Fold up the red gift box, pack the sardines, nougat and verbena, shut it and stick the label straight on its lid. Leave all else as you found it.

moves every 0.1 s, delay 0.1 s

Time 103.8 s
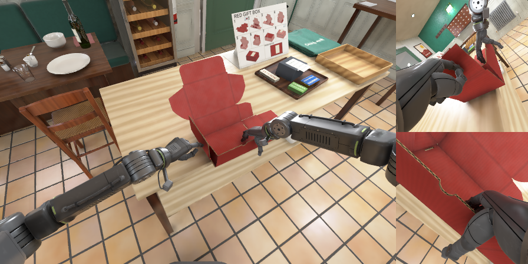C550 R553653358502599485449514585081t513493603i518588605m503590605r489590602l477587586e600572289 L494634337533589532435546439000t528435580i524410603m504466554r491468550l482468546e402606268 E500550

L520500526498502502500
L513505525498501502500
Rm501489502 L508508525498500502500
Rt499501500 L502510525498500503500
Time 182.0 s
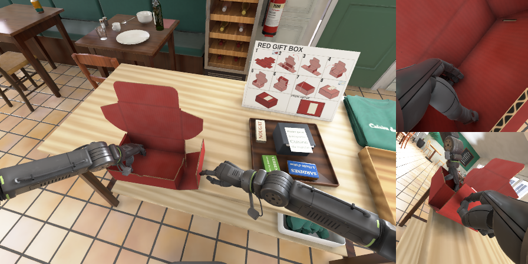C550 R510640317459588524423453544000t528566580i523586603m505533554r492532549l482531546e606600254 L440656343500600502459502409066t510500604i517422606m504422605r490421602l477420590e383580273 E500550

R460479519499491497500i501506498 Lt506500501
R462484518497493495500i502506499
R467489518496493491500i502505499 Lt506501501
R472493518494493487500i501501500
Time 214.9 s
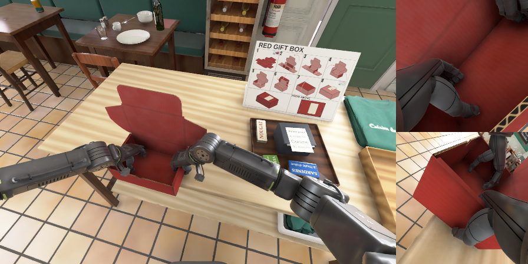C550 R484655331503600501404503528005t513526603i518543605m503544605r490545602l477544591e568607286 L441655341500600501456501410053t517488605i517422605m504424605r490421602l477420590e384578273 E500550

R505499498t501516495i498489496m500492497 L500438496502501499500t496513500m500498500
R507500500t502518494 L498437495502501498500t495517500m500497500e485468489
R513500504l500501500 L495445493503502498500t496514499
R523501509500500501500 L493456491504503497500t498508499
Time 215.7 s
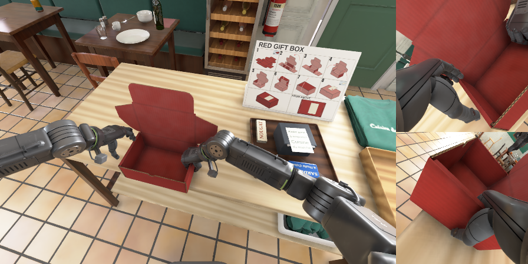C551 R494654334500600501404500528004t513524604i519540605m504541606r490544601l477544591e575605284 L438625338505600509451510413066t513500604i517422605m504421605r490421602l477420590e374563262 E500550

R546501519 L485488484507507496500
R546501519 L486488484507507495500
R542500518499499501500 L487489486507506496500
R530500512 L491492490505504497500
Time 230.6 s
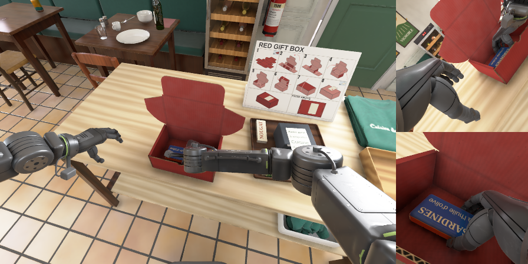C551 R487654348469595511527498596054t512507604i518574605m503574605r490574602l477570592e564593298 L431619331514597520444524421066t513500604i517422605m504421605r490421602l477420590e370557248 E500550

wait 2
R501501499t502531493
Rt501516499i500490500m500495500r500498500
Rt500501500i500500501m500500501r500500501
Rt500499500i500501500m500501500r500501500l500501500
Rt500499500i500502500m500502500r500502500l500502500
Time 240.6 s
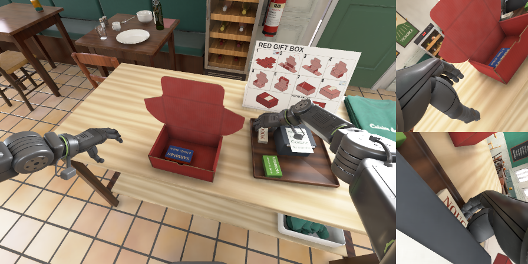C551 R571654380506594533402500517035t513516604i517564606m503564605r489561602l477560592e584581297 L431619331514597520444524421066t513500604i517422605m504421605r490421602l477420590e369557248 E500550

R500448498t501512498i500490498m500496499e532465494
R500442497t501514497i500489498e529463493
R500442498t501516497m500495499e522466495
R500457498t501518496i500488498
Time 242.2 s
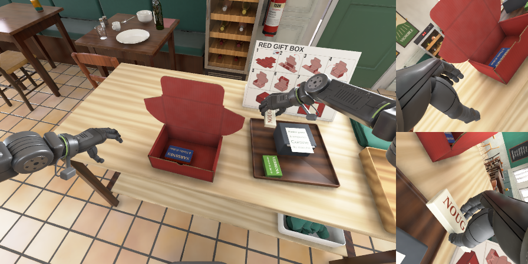C551 R570629379506594533402500518035t513516604i518563606m503563605r489560602l477559592e598564293 L431619331514597520444524421066t513500604i517422605m504421605r490421602l477420590e369557248 E500550

R470488426491502502500e541473465
R467487417489503503500e536471465
R465487416489503504500
R464488419489503503500
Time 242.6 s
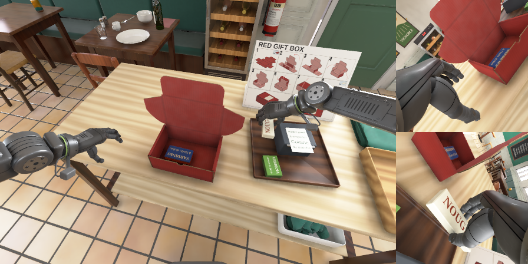C551 R562626361506596526402500520035t513516604i518563606m503563605r489560602l477559592e609557283 L431619331514597520444524421066t513500604i517422605m504421605r490421602l477420590e369557248 E500550

R459490430491503503500
R453491443493502502500e503484495
R444494462497502501500i499488497m501494498r500500501e489484515
R436496481502502500500
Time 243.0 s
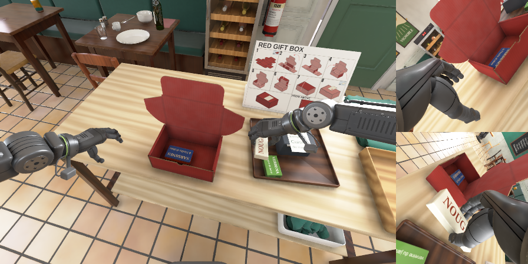C551 R547623336504599516403500524035t513516604i518563606m503563605r489560602l477559592e614549277 L431619331514597520444524421066t513500604i517422605m504421605r490421602l477420590e369557249 E500550

R427499501506502499500
R421502514510501498500r500498500
R420505522511501498500
R424510523512501498500
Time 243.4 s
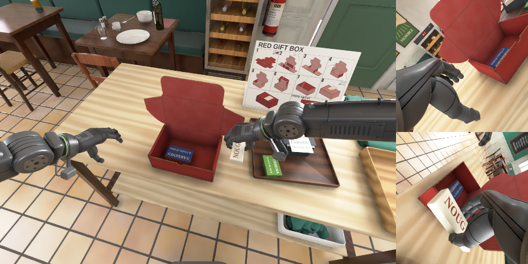C551 R528623336506598521403501526035t513515604i517563605m504563605r489559602l477559592e605547288 L431619331514597520444524421066t513500604i517422605m504421605r490421602l477420590e369557248 E500550

R440520519510501499500
R458532513507501500500
R478544507505501500500
R491552502
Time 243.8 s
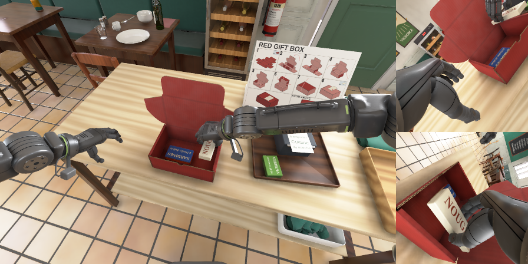C551 R506630344509595531404500527035t513515604i517563605m504563605r489559602l477559592e588559301 L431619331514597520444524421066t513500604i517422605m504421605r490421602l477420590e370557248 E500550

R499555500
R501554499
R502546499e489530497
R502536499e491524497
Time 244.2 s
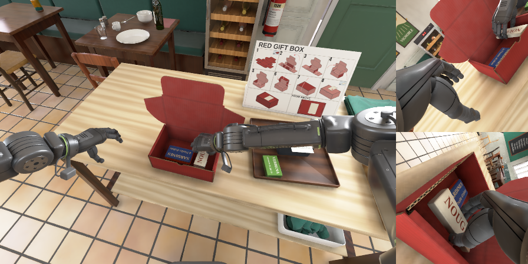C551 R504645344509594533404500527035t513515604i517563605m504563605r489559602l477559592e585569301 L431619331514597520444524421066t513500604i517422605m504421605r490421602l477420590e369557248 E500550

R502522498500500500500e494513499
hold
R502503499
hold
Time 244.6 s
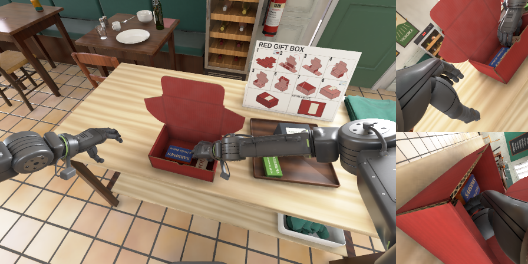C551 R505654344509594533404500527035t513515604i517563605m504563605r489559602l477559592e583575300 L431619331514597520444524421066t513500604i517422605m504421605r490421602l477420590e370557248 E500550

hold
Rt500510498i500494499m500497499r500499500
Rt500501500i499500500m500499500r500500501
Rt500499500i500501500m500501500r500501500l500501500
Rt500499500i500502500m500502500r500502500l500502500
Rt500498500i500502500m500503500r500503500l500503500
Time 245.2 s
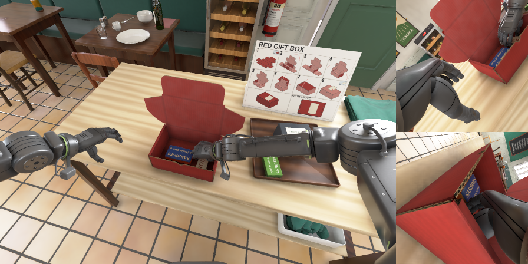C551 R505654344509594533404500527038t513514605i517564605m504564605r489559602l477559592e583575300 L431619331514597520444524421066t513500604i517422605m504421605r490421602l477420590e370557248 E500550

Rt500497500i500503500m500503500r500504500l500504500
Rt500495500i500504500m500504500r500509501l500509500
Rt500495500r500511501l500509500
Rr500507500
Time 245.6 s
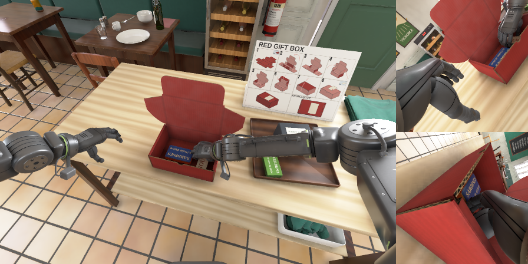C551 R505654344509594533404500527045t513511605i517567605m504568605r489567602l477568592e583575300 L431619331514597520444524421066t513500604i517422605m504421605r490421602l477420590e370557248 E500550

R501500499i501502500m499501500r500502500
R501495499i501502500m499501500
R501485499t499497499i501503500
R501471499i500502500
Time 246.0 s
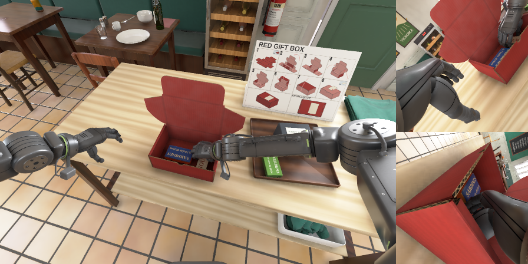C551 R505654344509594533404500527047t513509605i518569605m503569605r489570602l477571592e583575300 L431619331514597520444524421066t513500604i517422605m504421605r490421602l477420590e370557248 E500550

R501456500t499499499i499500500
R500446499i500499500
R500440499t500501500
R501448499t500502501
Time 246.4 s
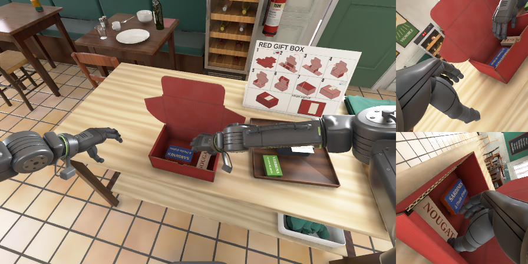C551 R505640345509594533404500527049t512508604i517569605m503569605r489570602l477571592e586567301 L431619331514597520444524421066t513500604i517422605m504421605r490421602l477420590e369557248 E500550

R501466499
hold
hold
hold
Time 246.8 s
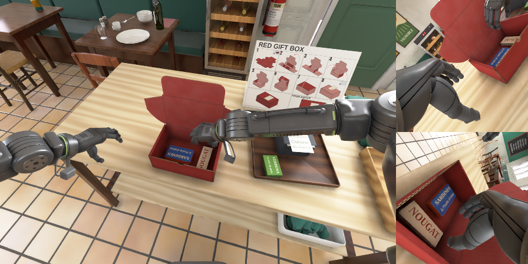C551 R505630345509594533404500527047t512509605i518569605m503569605r489570602l477571592e588558301 L431619331514597520444524421066t513500604i517422605m504421605r490421602l477420590e369557248 E500550

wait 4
R501500499
hold
hold
R526495490495499501500t500494500i500506500m500506500r500506500l500503500e518481491
R552490481489497503500t500488500i500512500m500511500r500512500l500508498e535466479 Le500500501
R573485474485497504500t500488500i500512500m500512500r500512500l500508497e551464465 Le500500501
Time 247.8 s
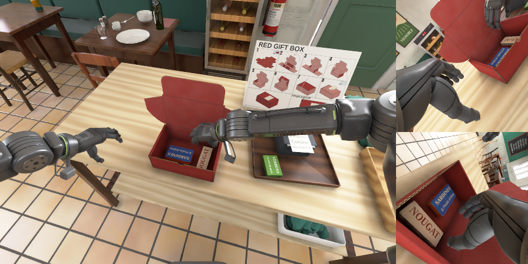C551 R508629343509595531404500527052t512507605i518572605m503572605r489572602l477573592e593554299 L431619331514597520444524421066t513500604i517422605m504421605r490421602l477420590e370557248 E500550

R581484471482497504500l500508497e556478454
R581484472482497504500l500505498e556492447 Le500501501
R580487474482495504500l500502500e550505445
R578493482485492504500l500501500e540511450
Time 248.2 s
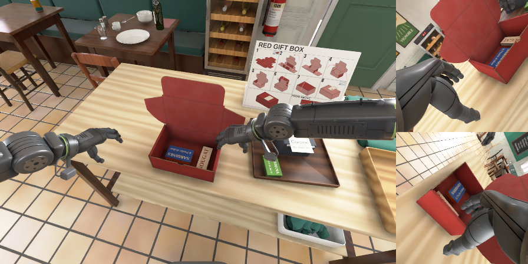C551 R530626335505599515403501524072t512497605i518582605m503582605r489582602l477582589e606549288 L431619331514597520444524421066t513500604i517422605m504421605r490421602l477420590e369557248 E500550

R578502491488489503500e527515462
R578513504492486502500e514516478
R574520513496485501500e504515493
R554517513498488501500e499512500
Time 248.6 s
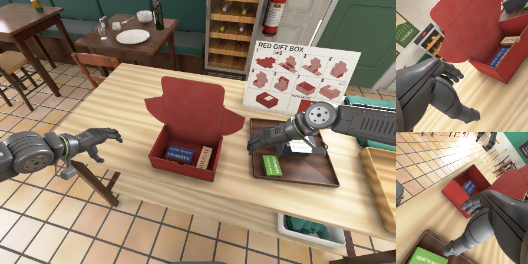C551 R555625331500600502401500514073t512497605i518582605m503582605r489582602l477582589e616553274 L431619332514597520444524421066t513500604i517422605m504421605r490421602l477420590e369557249 E500550

R530510508
hold
hold
hold
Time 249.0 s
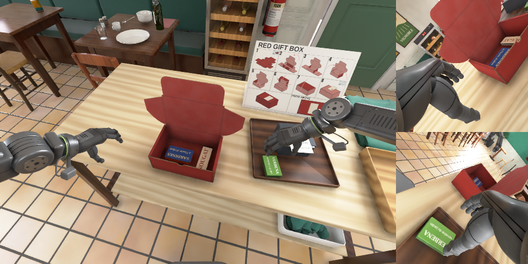C551 R568630334499600500400499503073t512497605i518582605m503582605r489582602l477583589e616556273 L431619331514597520444524421066t513500604i517422605m504421605r490421602l477420590e369557248 E500550

hold
R501516499
R502532499500499499500
R502545498
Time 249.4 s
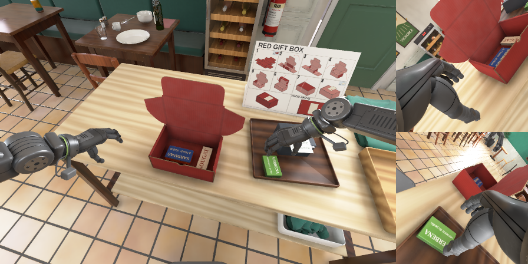C551 R568631334499600500400499503073t512497605i518582605m503582605r489582602l477583589e616557274 L431619331514597520444524421066t513500604i517422605m504421605r490421602l477420590e369557248 E500550

R502548499
R502543498501499500500e489520512
R502536498
R501529498
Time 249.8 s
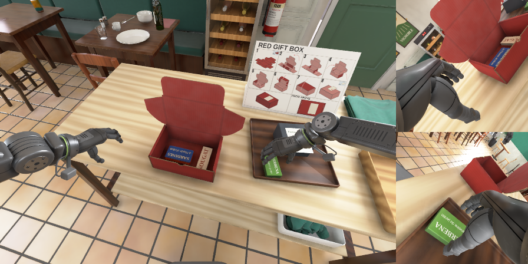C551 R569646334500600499400500502073t512497605i518582605m503582605r489582602l477583589e613563277 L431619331514597520444524421066t513500604i517422605m504421605r490421602l477420590e369557248 E500550

R500523499
R500515499
hold
hold
